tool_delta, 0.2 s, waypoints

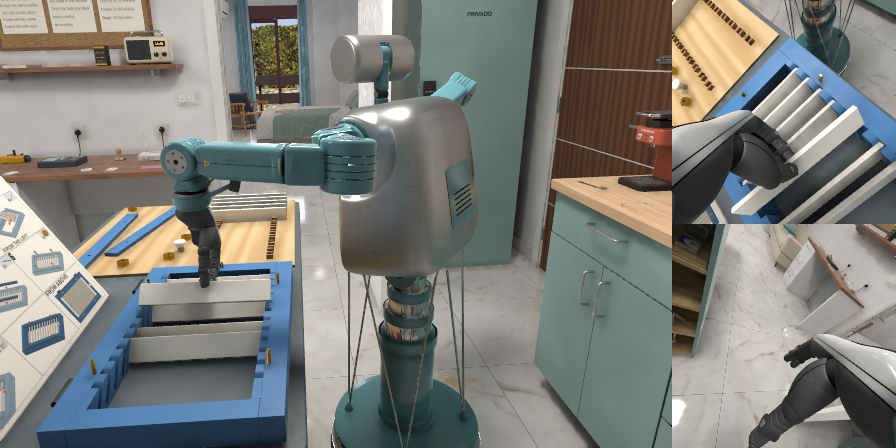R 187 545 1702, 7 100 -4, -84 8 54, 96, tips 15 -12 123, 21 106 124, 4 106 125. L -243 376 777, 4 78 -62, 4 -62 -78, 3, tips 15 -37 124, 21 -55 125, 4 -56 125. Base. Camera 1340, -1 33 94, 100 2 0

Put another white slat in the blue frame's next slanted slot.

L499500508500503498497t502487496i500509497m500505498 B500500500
